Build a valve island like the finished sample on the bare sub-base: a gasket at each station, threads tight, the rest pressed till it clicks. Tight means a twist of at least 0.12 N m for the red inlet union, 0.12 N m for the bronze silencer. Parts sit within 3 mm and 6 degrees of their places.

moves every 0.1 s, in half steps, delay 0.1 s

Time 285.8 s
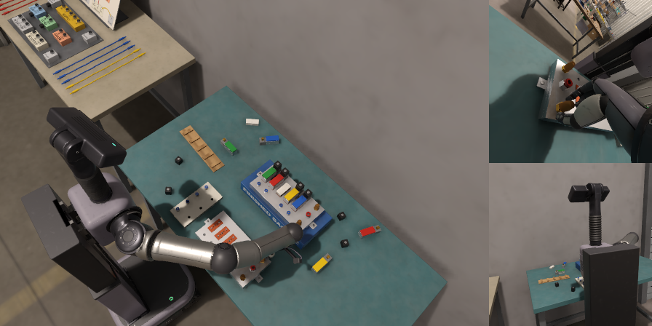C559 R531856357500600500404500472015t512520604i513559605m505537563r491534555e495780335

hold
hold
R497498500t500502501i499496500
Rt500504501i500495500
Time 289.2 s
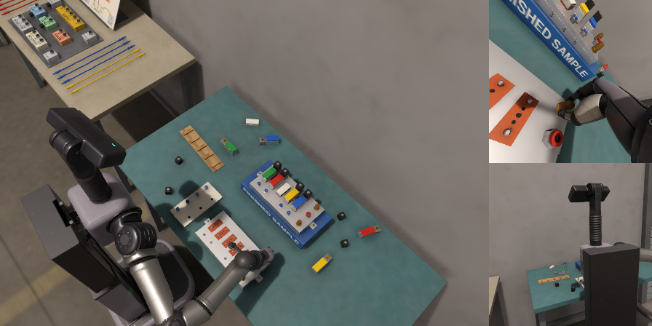C559 R531856356499600500589500545005t513527604i513552606m505538553r491536547e460802291

hold
hold
hold
hold
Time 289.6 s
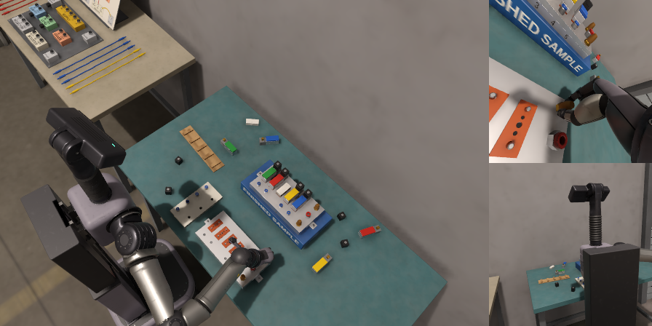C559 R531856356501600500593499538006t513527605i513552606m505538553r491536547e460802291

R497498503500494500500t501509497i501490497
R499498501500488500500t500501500i500500501
R499498501500484500500t500499500i500502500
R499498501500480500500t501497500i500502500
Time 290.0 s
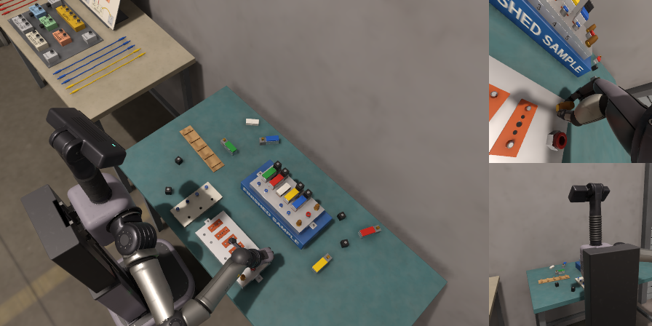C559 R531856357501600501591499542008t513525605i513553607m505538553r491536547e460802291

R500500503500478500500t501497500i500503499
R500500503500478500500t500493500i500507499m500500502r500499502
R499504501t500496500i500505499m500497504r500498505
R499506501500490500500t499497500m500500504r500498506
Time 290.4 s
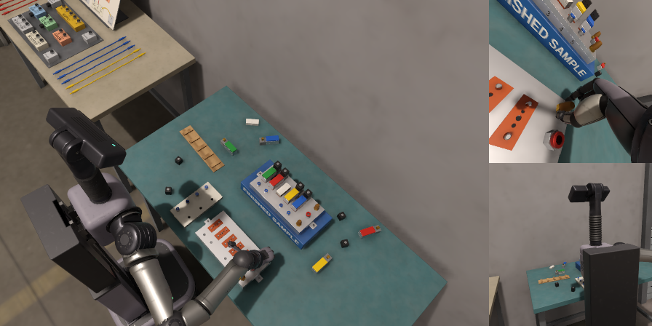C559 R531856357500600501586499551014t513521605i513558606m505538554r491536548e459802291

Rm500500505r500499505
R499504501i500499500m500500505r500500504
Ri500499500m500500502
Rm500500502r500500502
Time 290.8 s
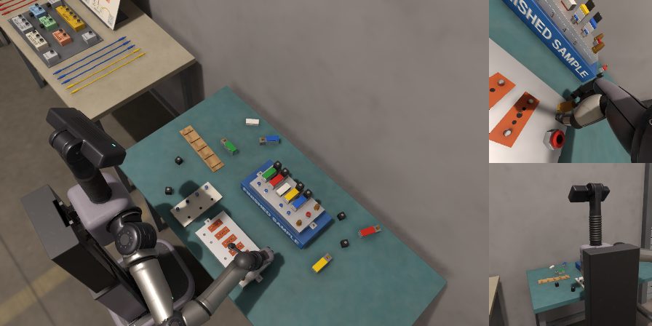C559 R531857357500600501585499553016t513520605i513559605m505536560r491534554e459802291

Rm500500502
Rm500500502
Rt500505500i500496500m500500502
Rt500506500i500495500
Rt500506500i500495500
Rt500505500i500495500
